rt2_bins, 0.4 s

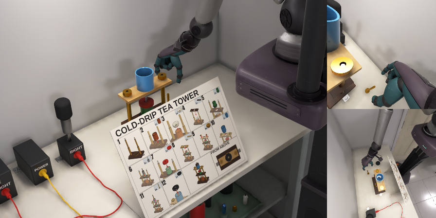R 566 -5 192, -2 9 -100, 97 22 0, 45, tips 15 6 124, 15 88 125, 6 43 74, -10 40 66, -22 39 59. Base. Camera -546 1045 1170, 60 -55 -59, -70 -71 -5

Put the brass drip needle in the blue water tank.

0 135 124 103 119 125 140 136 128 128 128 128 128 128 128 128 128 128 128 128 128 128 128 128 128 128
